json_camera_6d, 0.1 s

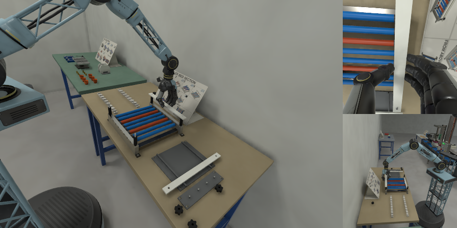R -37 -70 1098, -10 84 53, 77 -27 58, 24, tips 0 -25 175, 30 23 178, 0 23 178, -30 23 178. Base. Camera 1519, 10 -84 -53
{"arm": {"position": [-0.037, -0.070, 1.098], "rotation": [-0.631, -0.468, 0.619, 0.769, -0.273, 0.578], "gripper": 0.024, "thumb": [0.000, -0.025, 0.175], "index": [0.030, 0.023, 0.178], "middle": [0.000, 0.023, 0.178], "ring": [-0.030, 0.023, 0.178]}, "base": [0.000, 0.000, 0.000]}

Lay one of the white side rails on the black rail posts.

{"arm": {"position": [-0.038, -0.064, 1.102], "rotation": [-0.634, -0.464, 0.619, 0.767, -0.276, 0.579], "gripper": 0.010, "thumb": [0.000, -0.021, 0.174], "index": [0.030, 0.020, 0.177], "middle": [0.000, 0.020, 0.177], "ring": [-0.030, 0.020, 0.177]}, "base": [0.000, 0.000, 0.000]}
